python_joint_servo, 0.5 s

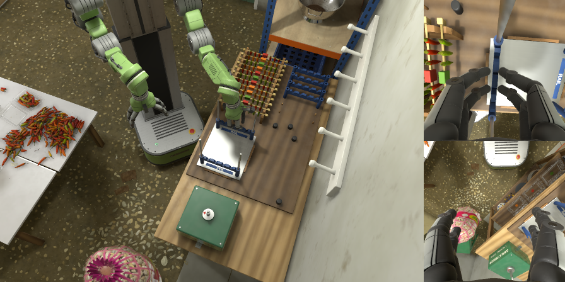R joints -11 -31 92 57 106 164 27, 441 -127 255, 0 0 -100, 0 100 0, 126, tips 18 -74 147, 18 74 147, -18 74 147, -18 -74 147. L joints 0 -6 49 61 131 118 -83, 542 240 115, 13 16 -98, 75 -66 -1, 13, tips 18 14 147, 18 -15 146, -18 -14 146, -18 15 146. Torso joints 804. Base. Camera 1180 -143 1373, -42 17 -89, 38 92 -1
right.servo_j([-0.194, -0.533, 1.603, 0.989, 1.848, 2.858, 0.472])
right.gripper.move(0.126)
right.move_thumb(0.018, -0.074, 0.147)
right.move_index(0.018, 0.074, 0.147)
right.move_middle(-0.018, 0.074, 0.147)
right.move_ring(-0.018, -0.074, 0.147)
left.servo_j([0.008, -0.107, 0.857, 1.061, 2.289, 2.065, -1.455])
left.gripper.move(0.013)
left.move_thumb(0.018, 0.014, 0.147)
left.move_index(0.018, -0.015, 0.146)
left.move_middle(-0.018, -0.014, 0.146)
left.move_ring(-0.018, 0.015, 0.146)
torso.move(0.804)
base.move(0.000, 0.000, 0.000)

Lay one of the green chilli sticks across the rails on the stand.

right.servo_j([-0.194, -0.535, 1.604, 0.991, 1.847, 2.858, 0.472])
left.servo_j([0.074, -0.055, 0.875, 1.045, 2.161, 2.379, -0.966])
left.gripper.move(0.016)
left.move_thumb(0.018, 0.015, 0.147)
left.move_middle(-0.018, -0.015, 0.146)
